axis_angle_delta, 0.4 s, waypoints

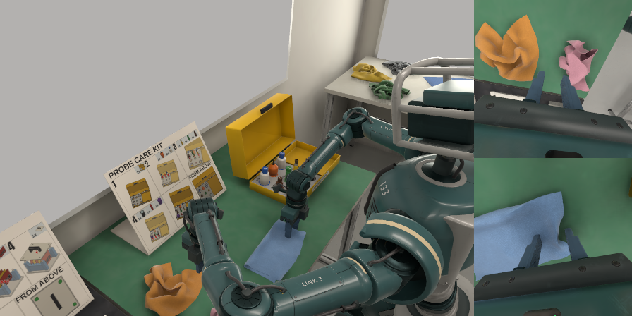R 401 -76 813, 1 2 -100, 2 -100 -2, 43. L 445 323 955, 1 0 -100, -100 0 -1, 30. Base. Camera -7 807 1753, 49 -67 -56, -81 -59 0

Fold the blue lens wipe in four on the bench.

right position: 0.0 0.8 -0.1; gripper: 4.3
left position: 0.0 0.0 0.0
base: 0.0 0.0 0.0
